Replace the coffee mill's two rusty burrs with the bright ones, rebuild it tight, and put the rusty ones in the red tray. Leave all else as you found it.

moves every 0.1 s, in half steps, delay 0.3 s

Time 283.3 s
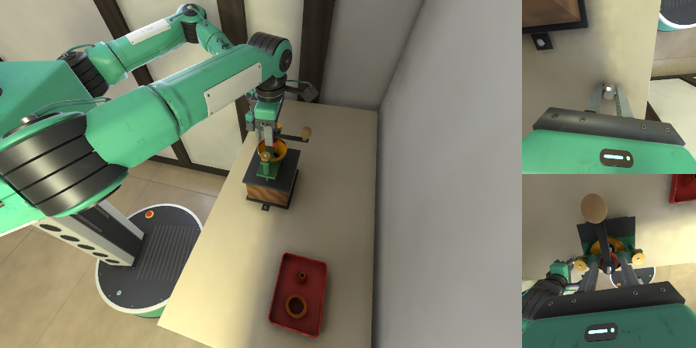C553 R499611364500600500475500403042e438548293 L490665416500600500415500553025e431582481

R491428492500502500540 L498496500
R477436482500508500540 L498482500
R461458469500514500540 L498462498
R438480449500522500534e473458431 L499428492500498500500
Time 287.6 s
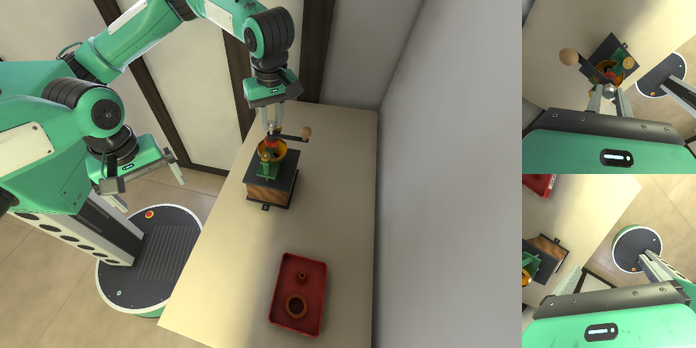C553 R437601315500600500414500448110e396523235 L499600365500600500405500469025e443549440

L498510500
L498510502
L498508502
L498508502
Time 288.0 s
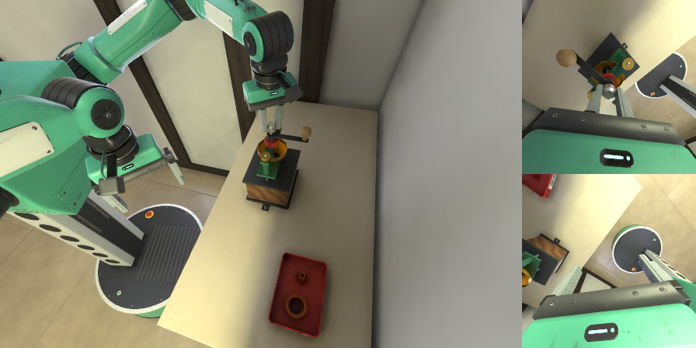C553 R437601315500600500414500448110e396522235 L499602365500600500405500469025e443548440

hold
L498502502
hold
hold
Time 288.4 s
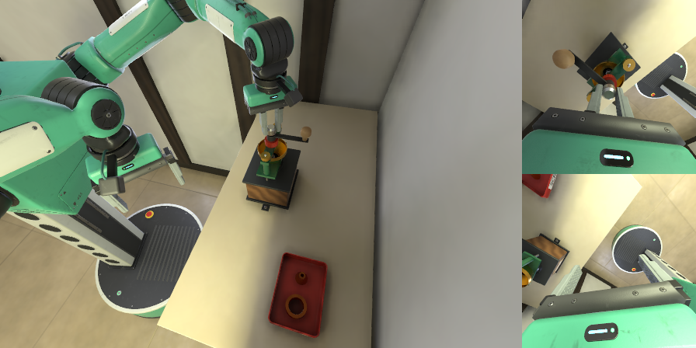C553 R437601315500600500414500448110e396522235 L499604365500600500405500469025e444549440

L498502502500550500500
L498502502500598500500e508520501
L498502502500620500500
L498502502498622500500
L498502502498620500500e508524503
L498502502498622500500
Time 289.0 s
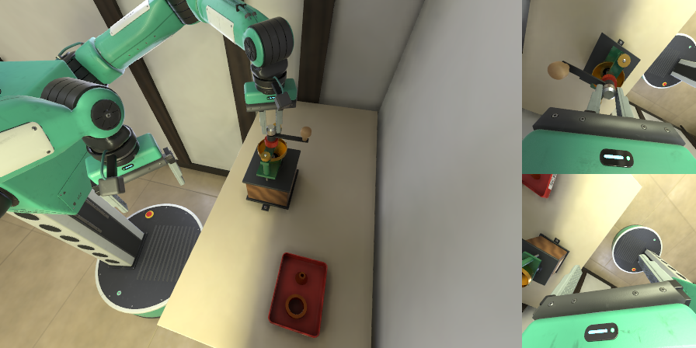C553 R437601315500600500414500448110e396522235 L499604365500600500401500514025e445552440

L498502502500624500500e506522503
L498502502498622500500
L500502502498622500500e506520501
L500502502498622500500
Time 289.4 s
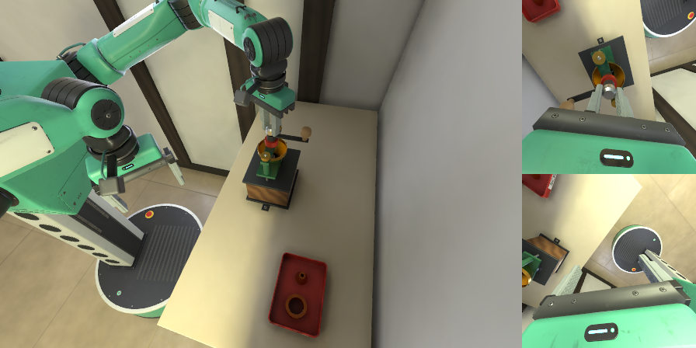C553 R437601315500600500414500448110e396523235 L498604365500600500440500580025e446556441

L500502502498620500500
L500502502498622500500e506518501
L500502502498622500500
L500502500498622500500
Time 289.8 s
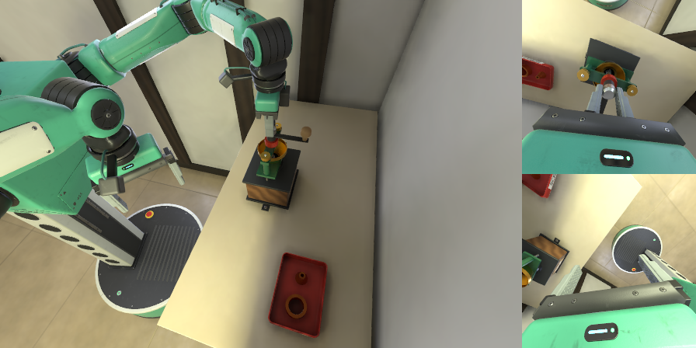C553 R437601315500600500414500448110e396523235 L498604365500600501534499594025e447561442

L500502500498624502500e504518499
L500502500498622502500
L500502500500620500500
L500502500500622500500e505514495
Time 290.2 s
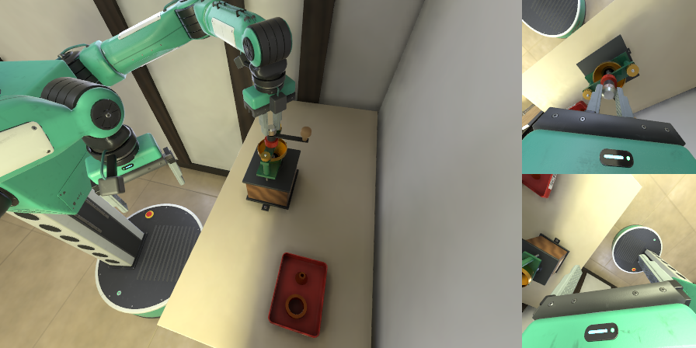C553 R437601315500600500414500448110e396522235 L499604365501600500590499543025e448563442

L500502498498622502500
L498502498498622500500e505514497
L498502498500622500500
L498502498500622500500e505512493
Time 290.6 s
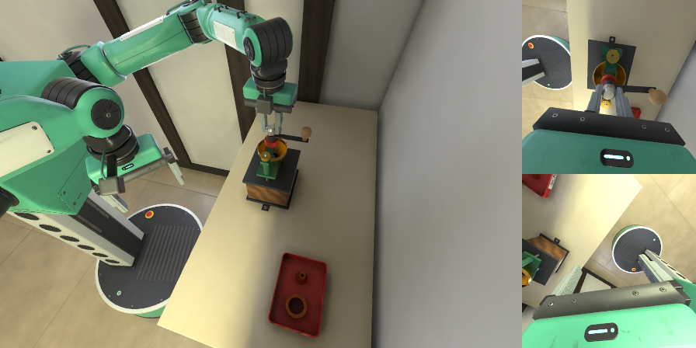C553 R437601315500600500414500448110e396523235 L499604365501600500590500456025e449566442

L498502498498622500500
L498502498498622500500e502512498
L496502499498622502500
L496502499500604502511
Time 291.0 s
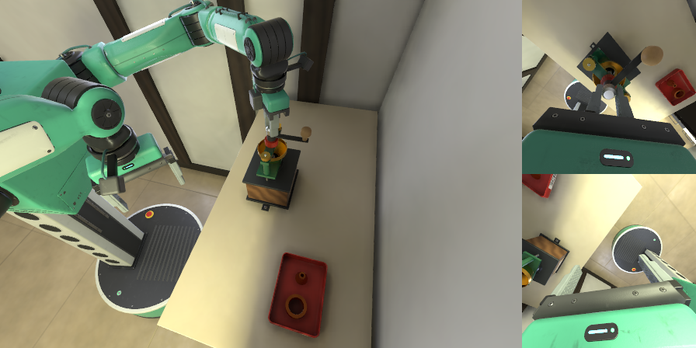C553 R437601315500600500414500448110e396522235 L499604365500600500522500403025e449568441

L496502499500522500500e503502494
L498502500498434500500
L498498502498390500500
R498498502 L498498502500380500500e498492498
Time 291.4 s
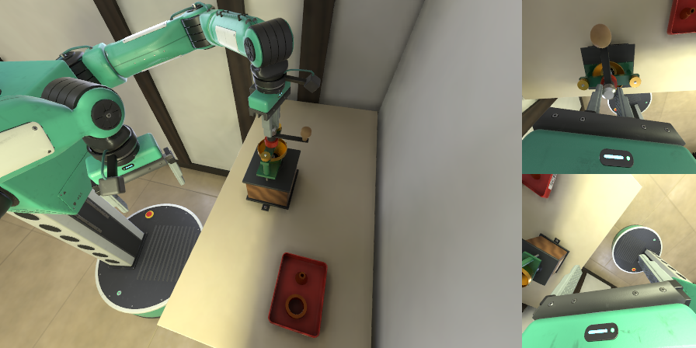C553 R437601315500600500414500448110e396523235 L499604365500600501442501418026e450570441

L498498502500378500500
L498496500500376500500
L498498502500378500500e498486498
L498498502502378500500
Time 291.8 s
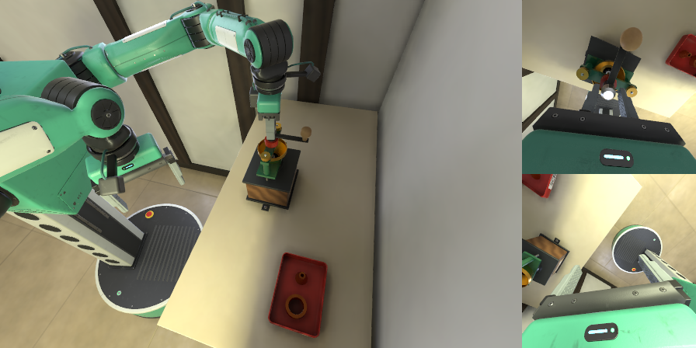C553 R437601315500600500414500448110e396522235 L499605365500600500503500400036e449569442

L498498502502380500500
L496498499500380500500e498492498
L498498502500378500500
L498498502500378500500e499488496
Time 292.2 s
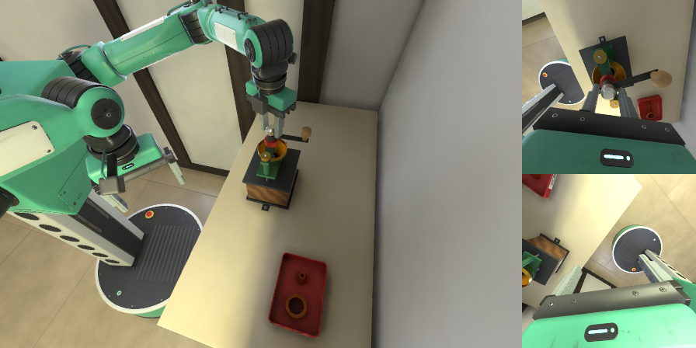C553 R437600315500600500414500448110e396522235 L499605365500600500581500441036e449566442

L498500502502380500500
L498498502502380500500e497486495
L498496502500380500500
L498496502500378500500
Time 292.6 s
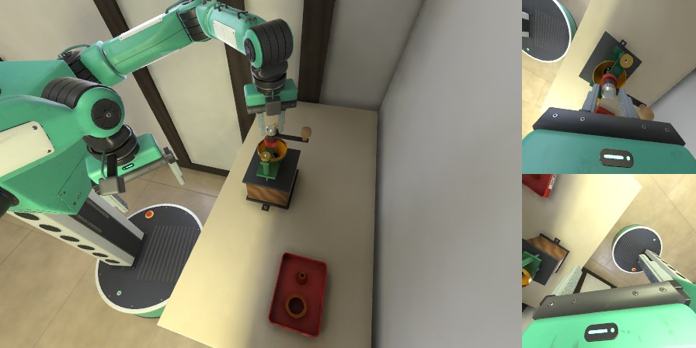C553 R437601315500600500414500448110e396522235 L499605365500600500593500537036e448563442

L498500502500378500500e496486497
L498500500500378500500
L496496499500378500500
L496498501502378500500e497484493
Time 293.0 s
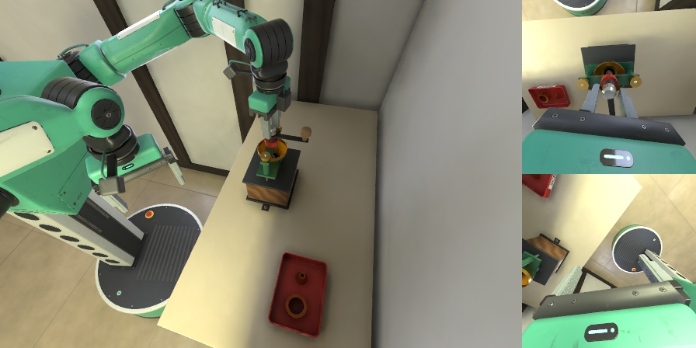C553 R437600315500600500414500448110e396522235 L499605365500600500541500591036e447561442

L498498502502380500500
L498498502500380498500e495480493
L498500502500378498500
L498496502500378500500e493480495
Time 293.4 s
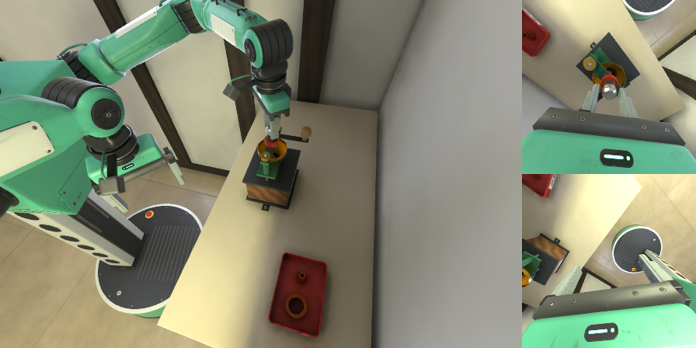C553 R437600315500600500414500448110e396522235 L499605365500600500453500588036e446557442

L498498502500380500500
L498498500500396500464
L498498500500480500500e501498494
L498498502500568500500
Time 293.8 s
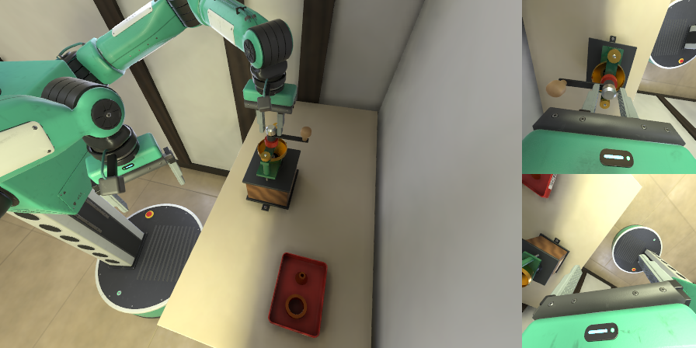C553 R437600315500600500414500448110e396522235 L499605365500600500402500519036e445553441

L498498502500612500500
L498498502500622500500e508522499
L498498502498622500500
L498498502498622500500
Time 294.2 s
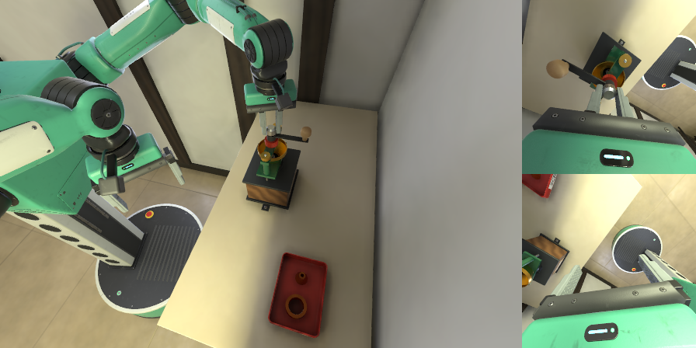C553 R437600315500600500414500448110e396522235 L499605365500600500400500500025e444552441

L498498502500620500500e509520497
L498498500500620500500
L498498500498622500500e507518497
L498498500498622502500
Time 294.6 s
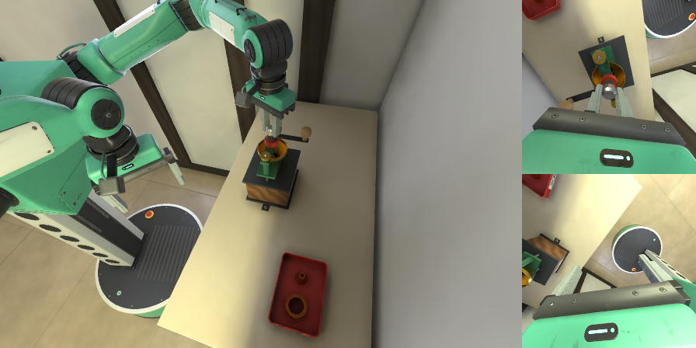C553 R437601315500600500414500448110e396522235 L499605365500600500438500578025e446557442

L498498502500622500500e507518497
L498498500498622500500
L498498500498622500500e507516497
L498498500498620500500
